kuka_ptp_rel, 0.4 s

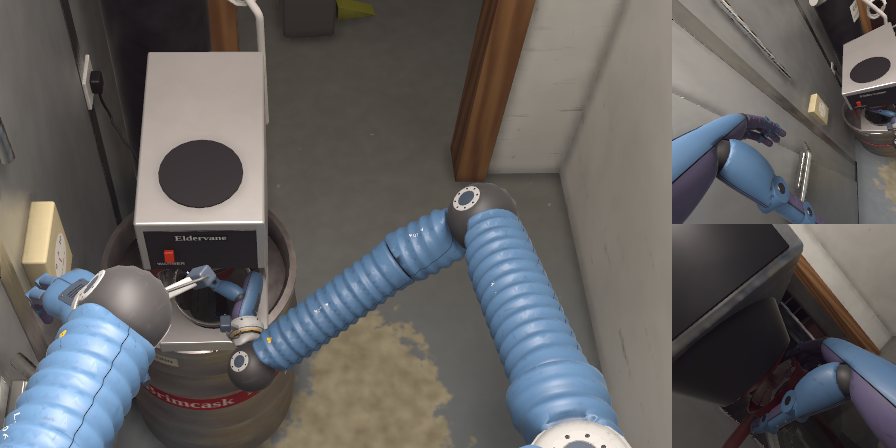R joints 74 43 -114 102 -19 -104 -151, 792 -311 782, 100 1 0, 1 -100 7, 80, tips 14 -3 146, 22 94 142, 6 90 143, -11 99 138. L joints 166 28 -128 120 110 -60 76, 534 51 1299, 0 0 -100, -100 0 0, 116, tips 15 27 139, 23 -111 142, 6 -111 142, -11 -111 137. Torso joints 336. Camera 10 287 2331, 35 -44 -83, -74 -67 4

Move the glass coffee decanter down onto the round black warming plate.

R: PTP_REL {A1 0.00, A2 -0.06, A3 -0.02, A4 -0.10, A5 -0.06, A6 -0.02, A7 0.01}
R: GRIP(73.1)
R: SET_thumb({thumb_x -0.6, thumb_y -1.0, thumb_z 0.1})
R: SET_index({index_x -0.1, index_y -1.0, index_z -0.1})
R: SET_middle({middle_x 0.2, middle_y -1.0, middle_z -0.4})
R: SET_ring({ring_x -0.5, ring_y -1.8, ring_z -0.1})
L: PTP_REL {A1 -0.04, A2 -0.05, A3 0.00, A4 -0.06, A5 0.01, A6 0.00, A7 -0.02}
